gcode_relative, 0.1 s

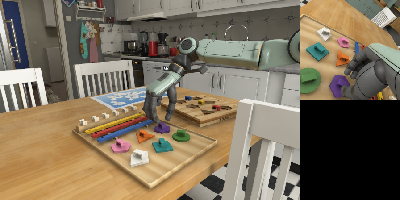R 582 -15 57, 0 0 -100, 73 69 0, 26, tips 20 33 148, 30 78 150, 8 79 150, -13 49 79. Camera 376 633 321, 34 -90 -28, -94 -35 -2

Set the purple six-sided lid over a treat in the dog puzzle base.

G91 G1 X0.8 Y-0.5 Z-4.5 A0.0 B0.1 C0.4 S25.5
M100 (thumb) 0.0 0.9 0.1
M100 (index) 0.0 -1.4 0.7
M100 (ring) 0.0 -1.0 -1.2
